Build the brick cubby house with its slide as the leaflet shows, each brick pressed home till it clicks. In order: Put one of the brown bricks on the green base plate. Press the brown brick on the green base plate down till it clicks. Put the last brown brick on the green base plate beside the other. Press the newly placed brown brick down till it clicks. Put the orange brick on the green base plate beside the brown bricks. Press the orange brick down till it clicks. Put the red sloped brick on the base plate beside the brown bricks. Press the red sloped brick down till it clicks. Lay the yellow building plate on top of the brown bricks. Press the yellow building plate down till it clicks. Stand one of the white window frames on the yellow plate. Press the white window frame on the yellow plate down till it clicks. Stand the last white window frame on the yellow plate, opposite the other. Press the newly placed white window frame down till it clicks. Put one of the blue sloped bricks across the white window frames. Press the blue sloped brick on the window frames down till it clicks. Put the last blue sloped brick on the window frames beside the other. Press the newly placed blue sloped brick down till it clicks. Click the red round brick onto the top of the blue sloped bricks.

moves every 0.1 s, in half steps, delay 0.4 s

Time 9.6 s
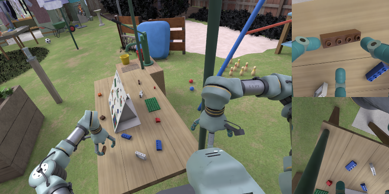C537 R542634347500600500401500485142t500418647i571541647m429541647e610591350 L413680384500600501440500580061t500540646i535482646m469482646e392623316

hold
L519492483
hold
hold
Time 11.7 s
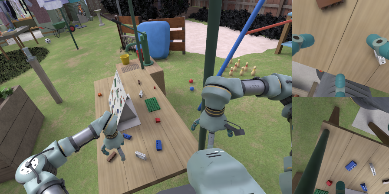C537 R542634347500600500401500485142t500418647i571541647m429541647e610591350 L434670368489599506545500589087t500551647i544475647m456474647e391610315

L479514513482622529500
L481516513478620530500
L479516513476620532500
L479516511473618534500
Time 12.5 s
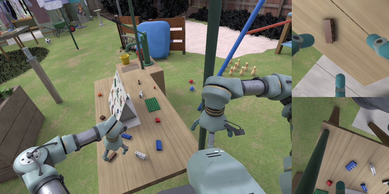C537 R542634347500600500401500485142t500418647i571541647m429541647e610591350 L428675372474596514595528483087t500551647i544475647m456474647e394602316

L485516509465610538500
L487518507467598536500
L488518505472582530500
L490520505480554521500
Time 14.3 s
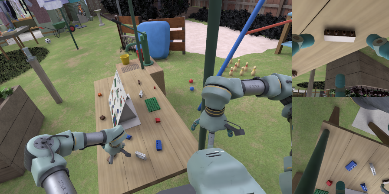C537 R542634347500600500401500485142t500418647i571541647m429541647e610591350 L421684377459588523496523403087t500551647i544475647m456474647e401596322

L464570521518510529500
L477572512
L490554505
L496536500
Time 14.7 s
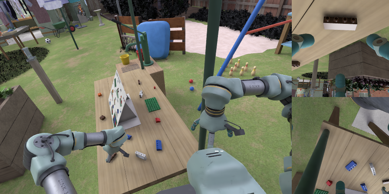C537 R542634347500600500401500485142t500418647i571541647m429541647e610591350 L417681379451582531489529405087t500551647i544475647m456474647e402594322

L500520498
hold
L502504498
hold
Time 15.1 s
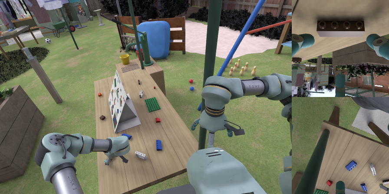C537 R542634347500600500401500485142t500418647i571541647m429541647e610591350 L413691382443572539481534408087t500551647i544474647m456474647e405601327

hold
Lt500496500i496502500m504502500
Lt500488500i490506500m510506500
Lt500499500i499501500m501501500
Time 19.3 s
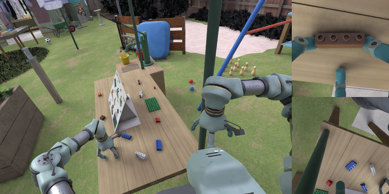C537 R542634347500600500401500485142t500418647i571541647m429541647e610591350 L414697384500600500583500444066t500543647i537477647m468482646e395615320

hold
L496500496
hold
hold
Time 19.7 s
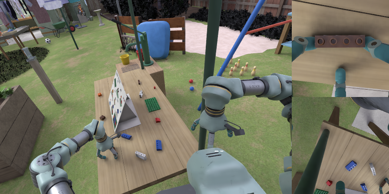C537 R542634347500600500401500485142t500418647i571541647m429541647e610591350 L414698384500600500583500444067t500543647i537478647m468482646e394616319

L498500496
hold
hold
Lt500497500i497503500
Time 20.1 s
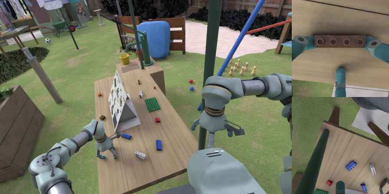C537 R542634347500600500401500485142t500418647i571541647m429541647e610591350 L413698383500600500583500444067t500543647i538478647m468482646e394616319

Lt500501500i499500500
Lt500502500i501499500m499499500
Lt500503500i503499500m497498500
Lt500503500i504498500m496498500
Lt500507500i508495500m489494500
Lt500509499i509494500m489494500
Lt500508499i509494500m491494500
Lt500501500i507495500m493496501
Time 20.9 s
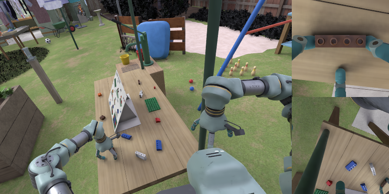C537 R542634347500600500401500485142t500418647i571541647m429541647e610591350 L413698383500600500583500444070t500545647i539478646m467481646e394616318

Lm495497500
L502494498m496497501
L502486498t500499500i498501500
L502478498
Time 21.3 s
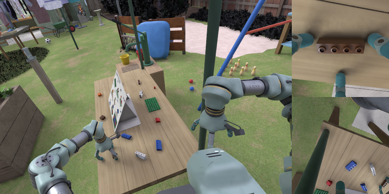C537 R542634347500600500401500485142t500418647i571541647m429541647e610591350 L412698383500600500583500444089t500554646i546473646m457475646e394616318

L504474500i495503500m501501500
L504476500m502502500
Lm503502500
hold
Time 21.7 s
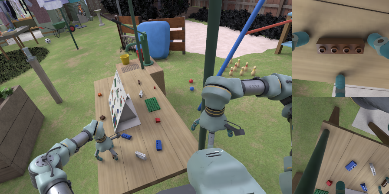C537 R542634347500600500401500485142t500418647i571541647m429541647e610591350 L413698383500600500583500444095t500553647i550471646m453472647e394616319

hold
hold
L498500496
L494502494
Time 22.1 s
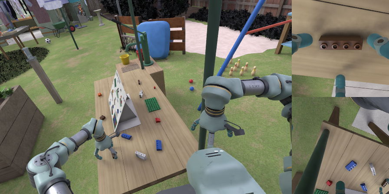C537 R542634347500600500401500485142t500418647i571541647m429541647e610591350 L413694383500600500583500444090t500552646i546473646m454473647e394614318

L493506491
L495508492
L496506494
L498504496
hold
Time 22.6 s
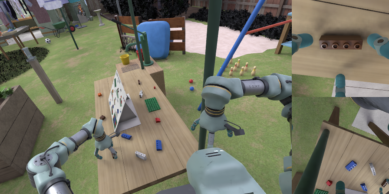C537 R542634347500600500401500485142t500418647i571541647m429541647e610591350 L413694383500600500583500444089t500552646i546473646m455474647e394614318

hold
hold
L502498498500498500500
L502500498
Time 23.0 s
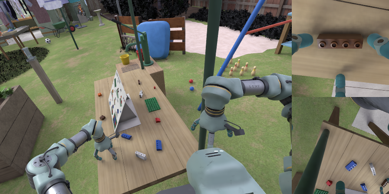C537 R542634347500600500401500485142t500418647i571541647m429541647e610591350 L412696383500600500583500444089t500552646i546473646m455474647e393615318

hold
hold
L500498498
hold
hold
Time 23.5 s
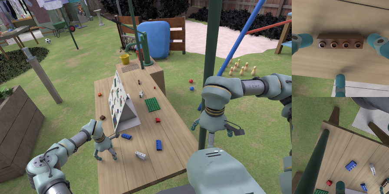C537 R542634347500600500401500485142t500418647i571541647m429541647e610591350 L412696382500600500583500444089t500552646i546473646m455474647e393615318

Lt500492500i492505500m507504500
Lt500488500i489506500m510506500
Lt500489500i490506500m510506500
Lt500497500i495503500m505503499
Lt500498499i496504499m504502499
Lt500494499i493506499m505503499
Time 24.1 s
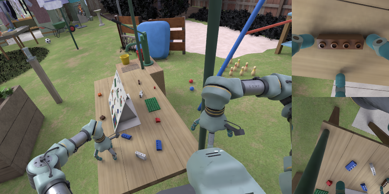C537 R542634347500600500401500485142t500418647i571541647m429541647e610591350 L412696383500600500583500444081t500548647i542476646m458476647e393615318

Li494506499
hold
hold
hold
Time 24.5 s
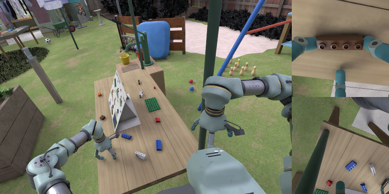C537 R542634347500600500401500485142t500418647i571541647m429541647e610591350 L412696383500600500583500444069t500544646i537477646m466480646e393615318

L502496498
L502494498
L502488496i495508499
L502478496
L506462494500502500500
L513444489500504500500
L532418478500512500500
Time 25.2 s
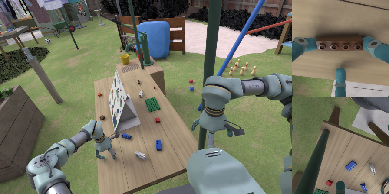C537 R542634347500600500401500485142t500418647i571541647m429541647e610591350 L412696383500600500583500444065t500543647i536477646m469482646e393615318

L551400464500518500500
L574392447500522500500
L593398435500524500500
L608412424500524500500
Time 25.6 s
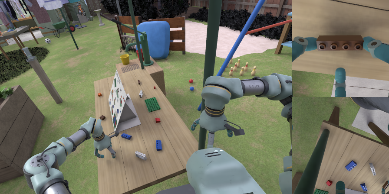C537 R542634347500600500401500485142t500418647i571541647m429541647e610591350 L413691382500600500582500443065t500543647i537477646m469482646e393613317

L616426418500526500500
L623440415500526500500
L623452415498526500500
L612460420498522500500
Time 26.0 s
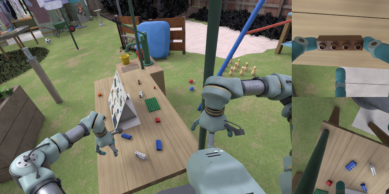C537 R542634347500600500401500485142t500418647i571541647m429541647e610591350 L423676375500600500576500435065t500543647i537477646m469482646e391604314

L595466431498520500500
L572472447i496508499
L549480463500510498500
L530488478
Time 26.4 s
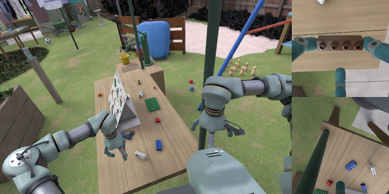C537 R542634347500600500401500485142t500418647i571541647m429541647e610591350 L441667362500600501566501425065t500543647i537477646m469483646e392597313

hold
hold
hold
hold
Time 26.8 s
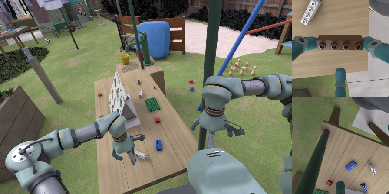C537 R542634347500600500401500485142t500418647i571541647m429541647e610591350 L452663355500600500561501420065t500543647i537478647m470483646e395594315

E498500
E484501
E458503
E424506
E391509
E364511
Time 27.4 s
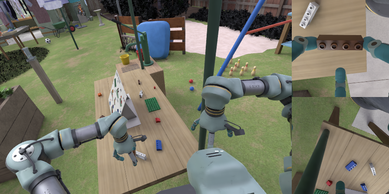C537 R542634347500600500401500485142t500418647i571541647m429541647e610591350 L454663354500600500560500420065t500543647i537478647m470483646e395594316

E348512
E344512
E354511
E375510
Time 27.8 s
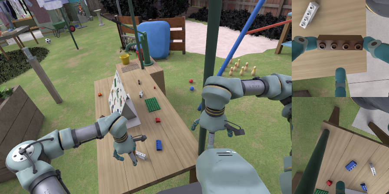C537 R542634347500600500401500485142t500418647i571541647m429541647e610591350 L453663354500600500560500420065t500543647i537478647m470483646e395594315

E407507
E444505
hold
hold
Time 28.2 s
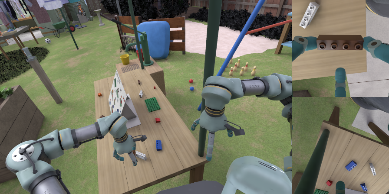C537 R542634347500600500401500485142t500418647i571541647m429541647e610591350 L453663354500600500560500420065t500543647i537478647m470483646e395594315

hold
hold
hold
hold
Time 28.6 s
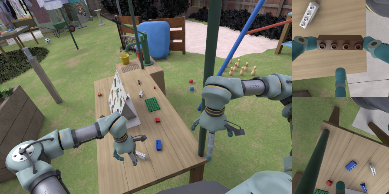C537 R542634347500600500401500485142t500418647i571541647m429541647e610591350 L453663354500600500560500420065t500543647i537478647m470483646e395594315

B499499501
B495495505
B488487512
B480478521
B472469530
B465461537
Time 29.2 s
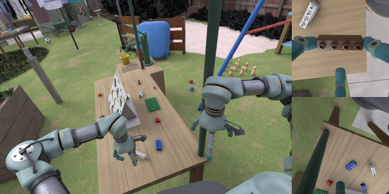C537 R542634347500600500401500485142t500418647i571541647m429541647e610591350 L453663354500600500560500420065t500543647i537478647m470483646e395594315

B459454542
B456450547
B454447550
B453446551
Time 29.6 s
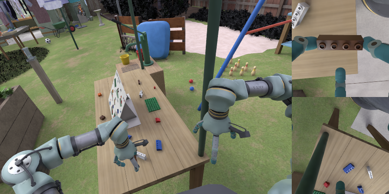C537 R546634343500600500402500480142t500418647i571541647m429541647e614591349 L456663345501600500564500423065t500543647i537478647m470483646e401593303

B453447549
B456449547
B459454544
B464460539
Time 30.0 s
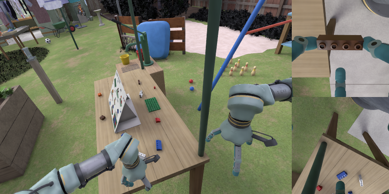C537 R557634332500600500405500468142t500418647i571541647m429541647e623591347 L468663323500600501573500432065t500543647i537478647m470483646e418593275

B470467531
B478475523
B486485515
B494494507
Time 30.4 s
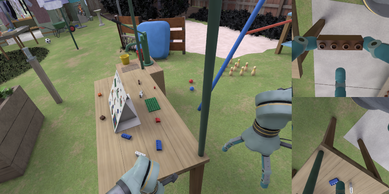C537 R570634322500600500410500456142t500418647i571541647m429541647e633591346 L483663302500600501582500442065t500543647i537478647m470483646e439594248

B499497502
B500495503
B500490507
B499485511
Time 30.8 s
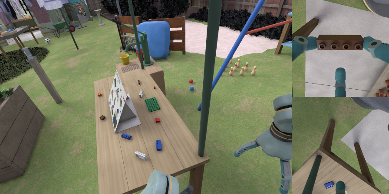C537 R577634318500600500414500449142t500418647i571541647m429541647e638591346 L492663292500600501585500448065t500543647i537478647m470483646e452594234

B499480513
B498476516
B498472519
B498468523
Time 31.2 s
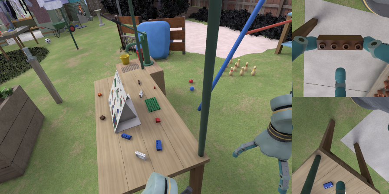C537 R576634319501600500414500448142t500418647i571541647m429541647e639591348 L492664291501600500586500449065t500543647i537478647m470483646e454594233

B498465526
B498461528
B498457530
B498453533
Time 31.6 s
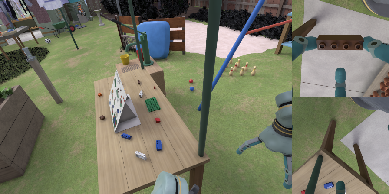C537 R581634322500600500417500445142t500418647i571541647m429541647e642591354 L498663291500600501588500453065t500543647i537478647m470483646e461594232

B498449536
B498446538
B498443540
B498440542
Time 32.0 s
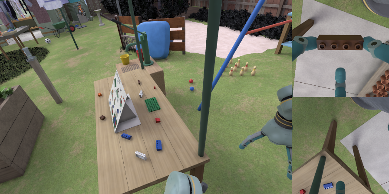C537 R587634329500600500421500438142t500418647i571541647m429541647e645591365 L506663291500600501591500460065t500543647i537478647m470483646e475594229

B498437545
B498434547
B498432548
B498429549
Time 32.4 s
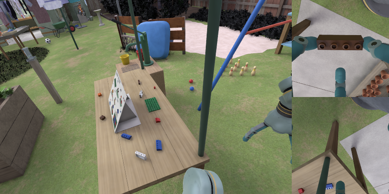C537 R595634339500600500428500431142t500418647i571541647m429541647e648591381 L518663293500600501595500469065t500543647i537478647m470483646e493594228

B498427551
B498425553
B498423554
B498422555
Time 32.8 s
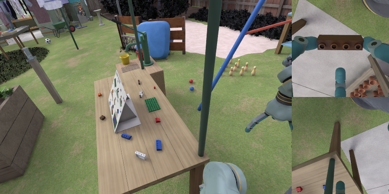C537 R602634352500600500438500422142t500418647i571541647m429541647e650591400 L532663296500600501598500482065t500543647i537478647m470483646e516594229

B498420556
B498419557
B498418558
B498418558
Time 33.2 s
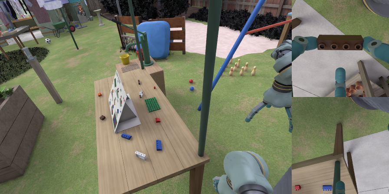C537 R609634368500600500449500414142t500418647i571541647m429541647e649591423 L548663303500600501600500496065t500543647i537478647m470483646e541594233

B498418558
B498417559
B498417559
B498417559
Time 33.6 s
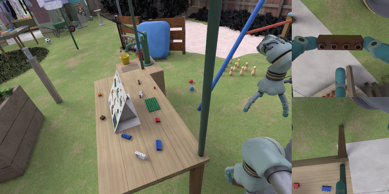C537 R614634388500600500466500406142t500418647i571541647m429541647e643591452 L565663314500600501599500514065t500543647i537478647m470483646e574594246

B498418557
B498419557
B498420556
B498421556
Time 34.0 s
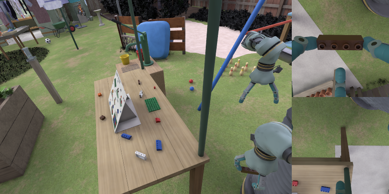C537 R615634405500600500480500402142t500418647i571541647m429541647e636591470 L578663324500600501596500528065t500543647i537478647m470483646e593594256

B498422555
B498424554
B498426553
B498428551
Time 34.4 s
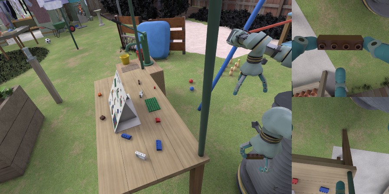C537 R614634424500600500495500400142t500418647i571541647m429541647e624591491 L590663338500600500590500543065t500543647i537478647m470483646e616594273

B498430549
B498432548
B498434546
B498437544
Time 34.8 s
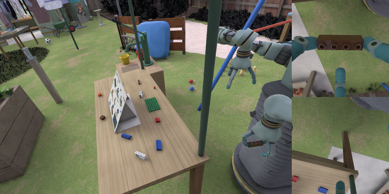C537 R610634441500600500510500401142t500418647i571541647m429541647e610591509 L599663353500600500583500556065t500543647i537478647m470483646e635594293

B498441542
B498444540
B498447537
B498451535
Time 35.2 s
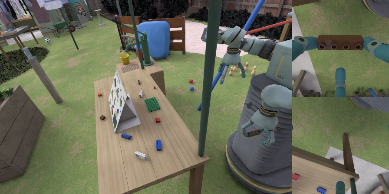C537 R604634456500600500524500403142t500418647i571541647m429541647e595591523 L605663367500600500574500567065t500543647i537478647m470483646e648594312

B498455532
B498458530
B498461527
B498465524
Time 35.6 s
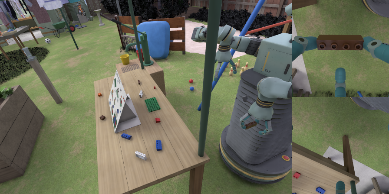C537 R597634468500600500534500406142t500418647i571541647m429541647e581591534 L608663379500600500566500575065t500543647i537478647m470483646e658594330

B498470521
B498474518
B499478516
B499482513
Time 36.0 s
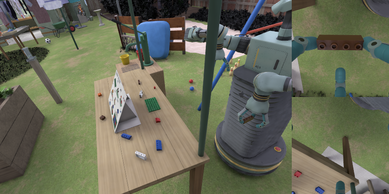C537 R592634476500600500542500409142t500418647i571541647m429541647e569591540 L610663389500600500560500580065t500543647i537478647m470483646e664594344

B499487510
B499491506
B500495503
B502496500
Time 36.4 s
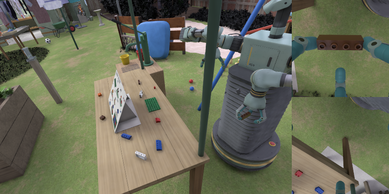C537 R588634481500600500547500412142t500418647i571541647m429541647e562591544 L611663395500600500555500583065t500543647i537478647m470483646e667594353

B506491498
B511481495
B517471492
B523461489
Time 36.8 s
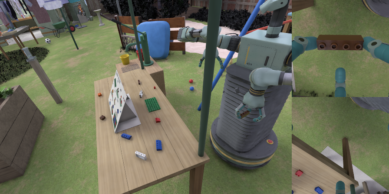C537 R586634483500600500549500413142t500418647i571541647m429541647e559591545 L611663397500600500554500584065t500543647i537478647m470483646e668594356

B528453487
L500498503499500499500 B532446485
B534442483
B536439482
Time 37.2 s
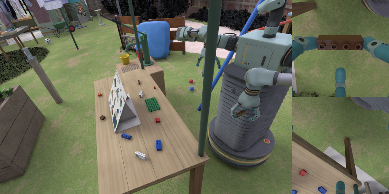C537 R581634487500600501548501412142t500418647i571541647m429541647e553591551 L604663401499600501555500584065t500543647i537478647m469483646e659594360

B537438482
B537438483
L500496503 B536440483
B534443484
